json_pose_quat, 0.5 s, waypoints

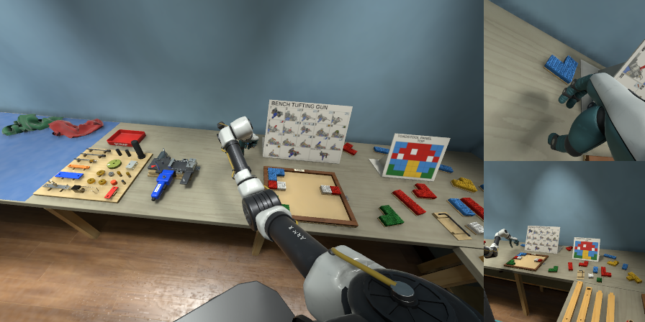R 680 -349 73, 0 0 -100, 68 -73 0, 49, tips 15 15 124, 23 78 126, 6 79 126, -10 40 66, -22 39 59. Base. Head -26 38. Camera 129 -39 600, 64 -34 -69, -43 -90 5
{"arm": {"position": [0.680, -0.349, 0.073], "rotation": [0.001, -0.931, -0.365, 0.000], "gripper": 0.049, "thumb": [0.015, 0.015, 0.124], "index": [0.023, 0.078, 0.126], "middle": [0.006, 0.079, 0.126], "ring": [-0.010, 0.040, 0.066], "little": [-0.022, 0.039, 0.059]}, "base": [0.000, 0.000, 0.000], "head": [-0.449, 0.659]}

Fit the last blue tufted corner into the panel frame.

{"arm": {"position": [0.680, -0.350, 0.072], "rotation": [0.001, -0.931, -0.365, -0.001], "index": [0.023, 0.079, 0.126], "little": [-0.021, 0.039, 0.059]}, "base": [0.053, -0.031, 0.000]}
